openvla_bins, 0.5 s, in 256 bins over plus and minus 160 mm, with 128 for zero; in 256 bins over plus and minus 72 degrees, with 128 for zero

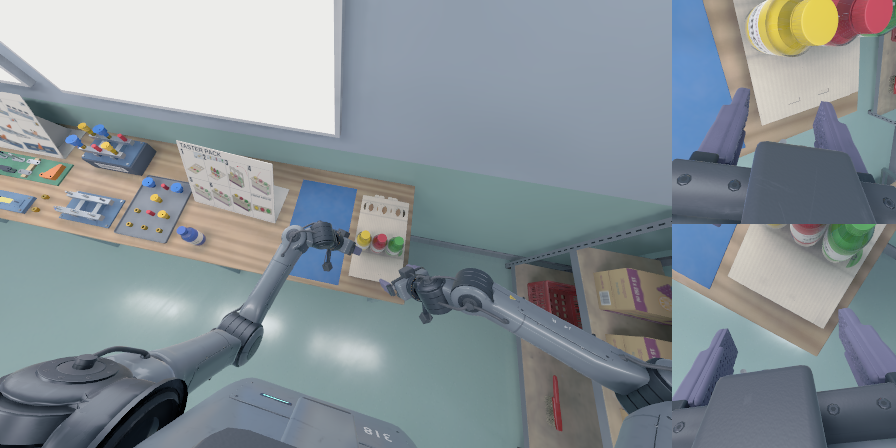R 197 170 727, -17 2 99, 89 -42 16, 94. L 57 90 845, 47 27 84, 78 32 -54, 60. Base. Head 15 69. Camera 970, 0 -36 -93

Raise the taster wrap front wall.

128 128 128 128 128 128 255 110 172 152 108 144 103 162 128 128 128 128 128
